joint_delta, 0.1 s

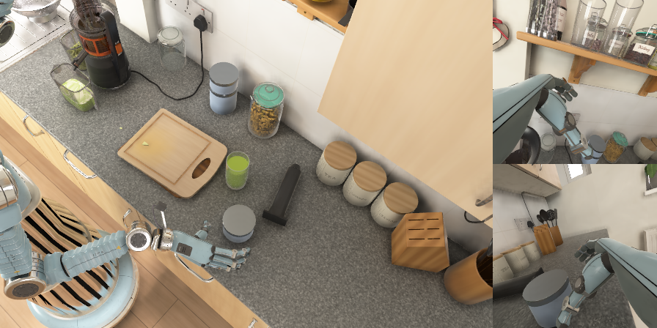R joints -19 6 26 111 -34 -34 109, 361 -540 982, 83 -5 -55, 4 -99 14, 108, tips 16 13 121, 25 166 121, 7 165 122, -11 166 117, -28 164 95. L joints 61 33 4 103 53 -89 66, 593 82 1428, 4 -82 -58, -100 -3 -3, 108, tips 16 -23 126, 25 -155 127, 7 -155 127, -11 -156 122, -28 -156 103. Torso joints 538. Camera 52 -772 2094, 42 27 -87, 63 -77 7

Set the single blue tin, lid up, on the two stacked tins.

R536526459424408496605500t500503501i500499500m500500500r500499501l500500501 L501500500500500500500500
